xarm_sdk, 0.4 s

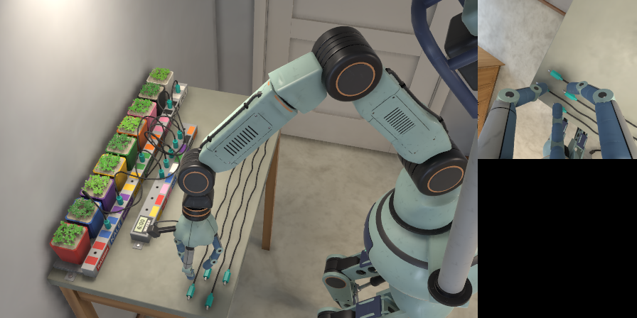R 443 287 928, 0 29 -96, -1 -96 -29, 36, tips 0 -26 147, 22 13 147, -23 13 147. Base. Camera 214 810 1909, 16 -65 -74, -97 -23 0
arm.set_servo_cartesian([442.6, 286.7, 927.6, -163.0, 0.0, -0.6])
arm.set_gripper_position(216)
arm.move_thumb(0.0, -26.2, 146.6)
arm.move_index(22.5, 12.7, 146.8)
arm.move_middle(-22.7, 13.4, 146.9)
base.move(0.0, 0.0, 0.0)

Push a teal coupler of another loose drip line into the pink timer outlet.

arm.set_servo_cartesian([440.5, 288.6, 902.7, -162.4, 0.2, -0.6])
arm.move_thumb(0.0, -26.1, 146.9)
arm.move_index(22.8, 13.1, 146.8)
arm.move_middle(-22.8, 13.2, 146.8)
